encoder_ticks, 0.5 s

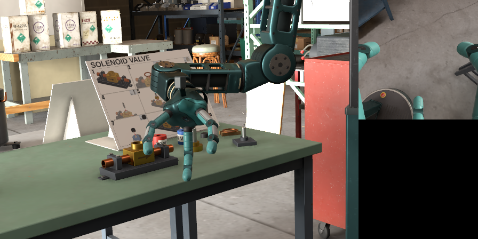R joints -39 2 92 73 -104 49, 208 364 131, -21 69 -69, 93 -8 -36, 125, tips 0 -71 153, 62 36 153, -62 36 153. Torso joints 845. Base. Camera -307 1404 444, 44 -88 -20, -90 -44 -5
1600,2076,3095,2881,865,2611,125,0,-71,153,62,36,153,-62,36,153,845,0,0,2048

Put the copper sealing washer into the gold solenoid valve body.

1702,2005,3200,2822,1002,2650,92,0,-58,153,44,25,153,-44,25,153,845,0,0,2048
